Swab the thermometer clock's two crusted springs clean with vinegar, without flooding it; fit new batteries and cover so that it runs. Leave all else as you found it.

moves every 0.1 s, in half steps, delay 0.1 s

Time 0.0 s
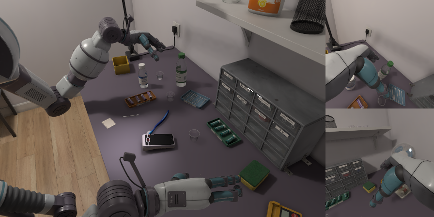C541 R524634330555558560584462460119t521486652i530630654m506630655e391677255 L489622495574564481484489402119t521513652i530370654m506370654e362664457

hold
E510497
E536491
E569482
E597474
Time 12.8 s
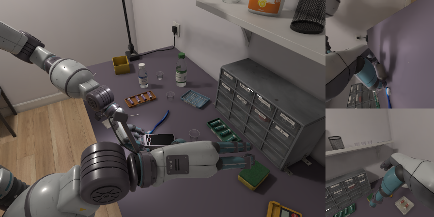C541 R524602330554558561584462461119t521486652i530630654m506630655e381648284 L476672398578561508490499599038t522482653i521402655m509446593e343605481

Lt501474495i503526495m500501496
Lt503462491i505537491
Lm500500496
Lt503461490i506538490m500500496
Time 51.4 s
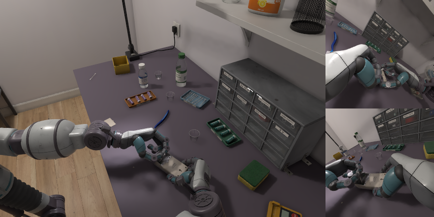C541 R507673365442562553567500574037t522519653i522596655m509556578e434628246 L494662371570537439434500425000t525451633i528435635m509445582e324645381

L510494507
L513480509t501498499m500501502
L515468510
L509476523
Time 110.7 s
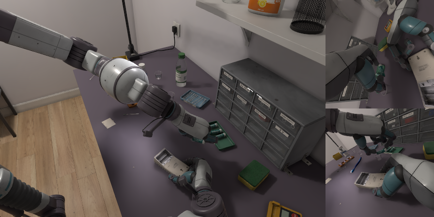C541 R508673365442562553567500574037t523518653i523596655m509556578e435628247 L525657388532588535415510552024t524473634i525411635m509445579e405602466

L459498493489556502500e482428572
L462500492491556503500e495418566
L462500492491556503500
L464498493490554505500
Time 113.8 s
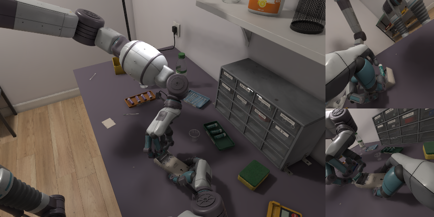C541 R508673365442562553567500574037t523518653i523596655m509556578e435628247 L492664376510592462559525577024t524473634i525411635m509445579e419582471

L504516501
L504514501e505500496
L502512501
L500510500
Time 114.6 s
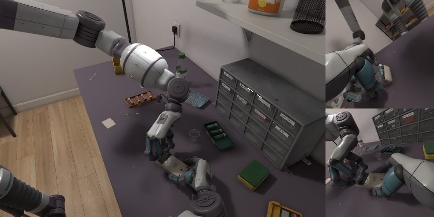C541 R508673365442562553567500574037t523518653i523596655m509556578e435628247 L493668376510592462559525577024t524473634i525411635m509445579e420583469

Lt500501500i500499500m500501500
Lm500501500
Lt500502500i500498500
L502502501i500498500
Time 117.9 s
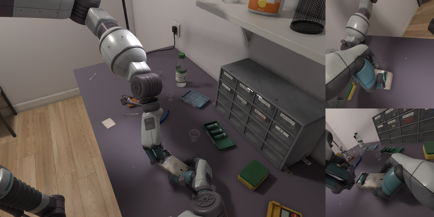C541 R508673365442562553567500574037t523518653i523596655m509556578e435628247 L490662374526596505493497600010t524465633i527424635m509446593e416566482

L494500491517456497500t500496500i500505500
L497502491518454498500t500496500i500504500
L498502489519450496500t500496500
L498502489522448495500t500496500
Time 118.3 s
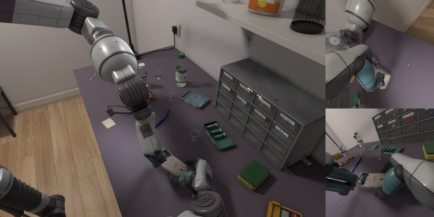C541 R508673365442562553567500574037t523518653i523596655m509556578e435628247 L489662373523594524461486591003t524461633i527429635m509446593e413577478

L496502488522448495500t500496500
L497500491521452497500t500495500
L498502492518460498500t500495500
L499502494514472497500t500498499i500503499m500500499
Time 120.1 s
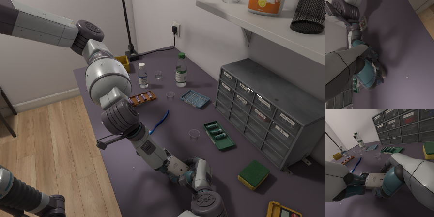C541 R508673365442562553567500574037t523518653i523596655m509556578e435629247 L488668372510588547427475563000t524454633i527430636m509446593e417592466

L510502514
L510502514
L510502514
L512502515499500502500
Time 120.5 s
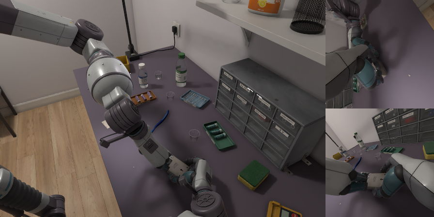C541 R508673365442562553568499574037t523518653i523596655m509556578e435629247 L490668375511588547427475563000t524454633i528430635m509446593e416591467

L510504514497498505500
L506508513493496507500i499498501
L504510512489496510500
L504512512485494512500
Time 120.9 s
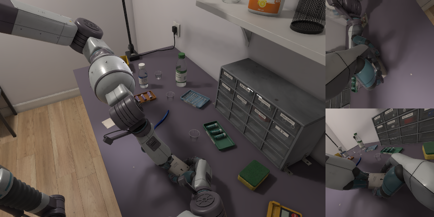C541 R508673366443562554568499573037t524518653i522596655m509556578e434629247 L490669376506590543427475564000t524454633i528431634m509446593e415590468

L506510513476492522500i499496502
L506508513465488532500
L507508512458484539500i499496503e487484520
L507508512453482543500
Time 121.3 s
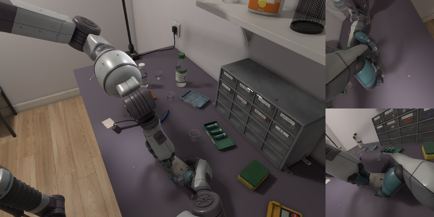C541 R508673366443562555569499573037t524519653i522596655m509556578e434629247 L490670376485596522428474564000t524454633i527431634m509446593e413588472

L507508512450480544500i498496503
L507510512451480542500
L505510510457484536500
L503510507466486530500
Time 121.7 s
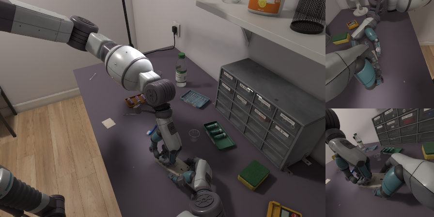C541 R508673366443562555569499573037t524519653i522596655m509556578e434629247 L489670376457589487427475564000t524454633i527428636m509446593e410590472

L501504503481492518500
L498498499494498506500
L499488497507502497500i500501500
L499478497517506492500t499501501
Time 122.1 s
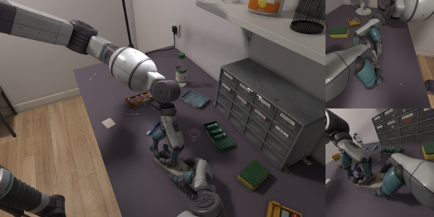C541 R508673366443562554568499573037t524519653i522596655m509556578e434629247 L489670376452585480427474564000t525454633i526426637m509446593e410591472

L494472498535512487500i500502499
L487474501550516482500i500502499
L484474499556518480500
L483478501556518480500i500502499e556456484
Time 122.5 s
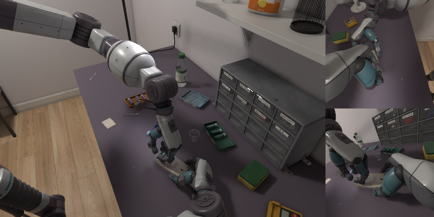C541 R508673366442562554568499574037t523519653i522596655m509556578e434628247 L488664377462592511430463561000t524454634i527428636m509446593e417583472

L484482502550516482500i500501499
L489486502540514486500
L493490500527510491500
Rt499534492 L494494501518506495500t500500499
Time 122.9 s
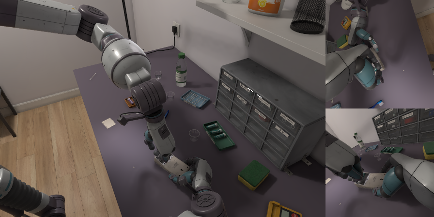C541 R508673366442562554568499574037t523519653i522596655m509556578e435628247 L486661379474588540431454555000t524454634i527429635m509446593e426578468

hold
hold
hold
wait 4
L503510495
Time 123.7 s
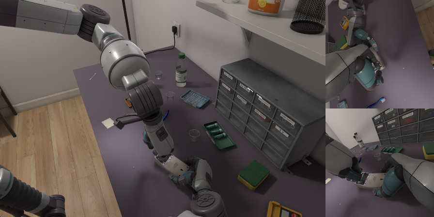C541 R508673366442562554568499574037t523519653i522596655m509556578e435628247 L485660379475586544431452554000t524454633i527429635m509446593e427577467

L507522490500502500500
L510530488
L512530489
L508524495
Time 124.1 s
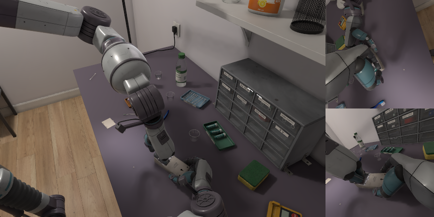C541 R508673366442562553568499574037t523519653i522596655m509556578e435628247 L487665377475586544431452555000t524454633i527429635m509446593e428580464

L505516503
L505510508
L505510510
L504512512
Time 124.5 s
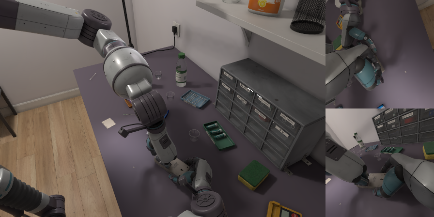C541 R508673366442562554568499574037t523519653i522596655m509556578e434628247 L488668377475586544431452555000t524454633i527431634m509446593e428581464

L505514515
L505514515i499497502
L505516515i499496503
L506514513498500503500i499494504
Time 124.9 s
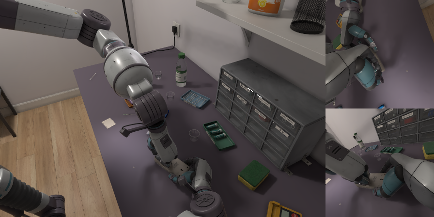C541 R508673366443562554568499573037t523519653i522596655m509556578e434628247 L489669379476587544431453555000t524454633i528434632m509446593e427581465

L506514516496498507500i498492506
L508516520491496511500i498491507
L510516518487494513500i497489508e492498509
L506514516487494513500i497487508
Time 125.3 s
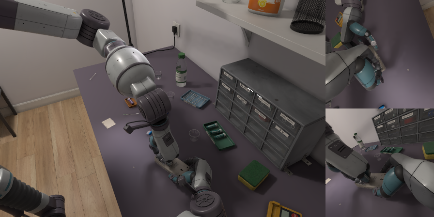C541 R508673366443562554568499573037t523519653i522596655m509556578e434628247 L490670381471588538433453557000t524454633i529436631m509446593e426581466

L506510516490494512500i497486509
L505502510i496485509
L507492507i496484509
L503478502504500501500i496485508
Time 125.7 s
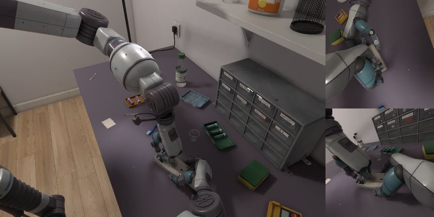C541 R508673366443562554568499573037t523519653i522596655m509556578e434629247 L491669382465588531434453559000t524454633i528432635m509446593e425580467

L496468502507502497500i497488505
L481456504514504490500i499495502
L468452505517506485500i501507496
L467460503516506487500i502511494
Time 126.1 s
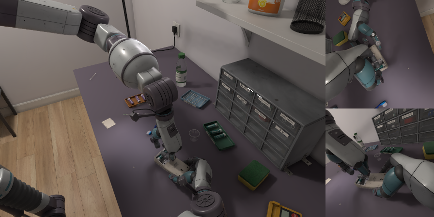C541 R508673366442562554568499574037t523519653i523596655m509556578e434628247 L489661383470588538433452557002t524454633i525418641m509446593e425576470

L479474503511504490500
L489488502
Li500502499
hold
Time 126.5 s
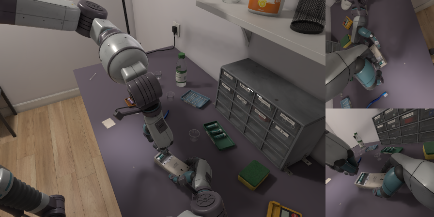C541 R508673366442562553568500574037t523519653i522596655m509556578e435628247 L485656384476587544431453556000t524454633i527429636m509446593e424575471

hold
hold
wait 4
L500502500502500501500
hold
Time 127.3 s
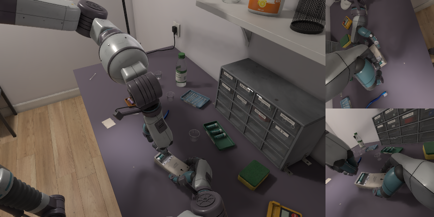C541 R508673366442562553568500574037t523519653i522596655m509556578e435628247 L485657384475586544432452555000t524454633i527429635m509446593e424575471

hold
hold
L509500504496496499500t500504500i499496500e499494504
L518500509493490500500t500508500i499492500
L535498520487480498500t500510500i499490500
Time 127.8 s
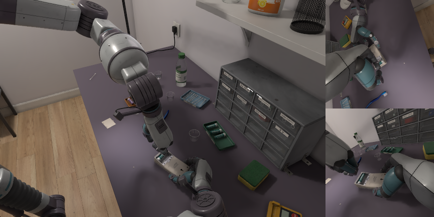C541 R508673366442562553568499574037t523519653i522596655m509556578e435628247 L486656384475587542431453555000t524456633i527428635m509446593e424574472

L548498525481472500500t500512502i499489500
L564496534475464498500t500512502i499489500
L572498540472458496500t500512502i498489500
L578498546468456494500t500509501i498491502e467510521
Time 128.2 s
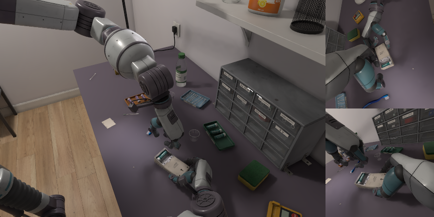C541 R508673366442562553568500574037t523519653i522596655m509556578e435628247 L496656389468592523420461545020t524470634i525414635m509446593e419576475

L579498544468454491500i499494501e467512517
L579500547470454488500e466516516
L578502546471454486500i500499500
L575504546472454484500
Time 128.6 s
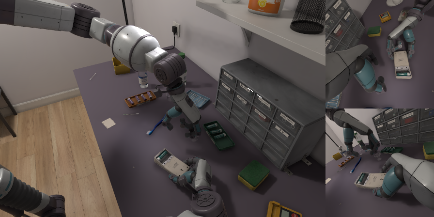C541 R508673366442562553568500574037t523519653i522596655m509556578e435628247 L513656397471595492406474523030t524477635i524406637m509446593e413579477

L575504546470454483500
L575508546472454481500
L573516545474454481500e476536494
L572522543477454477500e477540487
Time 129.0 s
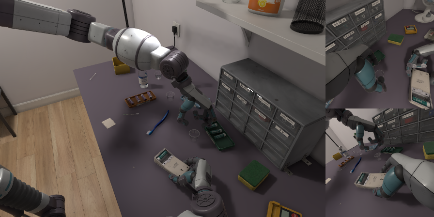C541 R508673366442562553568500574037t523519653i522596655m509556578e435628247 L529656406489593466401486495030t524477635i524406637m509446593e408585477

L572526540478454476500
L564526534482458476500
L552524529486466481500
L537518520491476485500
